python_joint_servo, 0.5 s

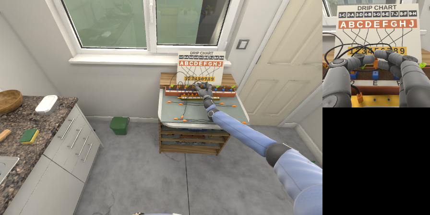R joints 39 33 -60 67 29 -13 148, 1116 -337 974, 100 1 -4, 0 -100 -7, 1, tips 0 -15 159, 15 4 159, -15 14 160. Torso joints 896. Base. Camera 139 -5 1712, 68 2 -73, 2 -100 0
arm.servo_j([0.682, 0.580, -1.048, 1.165, 0.503, -0.232, 2.591])
arm.gripper.move(0.001)
arm.move_thumb(0.000, -0.015, 0.159)
arm.move_index(0.015, 0.004, 0.159)
arm.move_middle(-0.015, 0.014, 0.160)
torso.move(0.896)
base.move(0.000, 0.000, 0.000)

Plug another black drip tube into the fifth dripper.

arm.servo_j([0.689, 0.570, -1.054, 1.148, 0.507, -0.235, 2.595])
arm.gripper.move(0.000)
arm.move_thumb(0.000, -0.006, 0.153)
arm.move_index(0.015, -0.003, 0.156)
arm.move_middle(-0.015, 0.004, 0.155)
base.move(0.000, 0.000, 0.001)
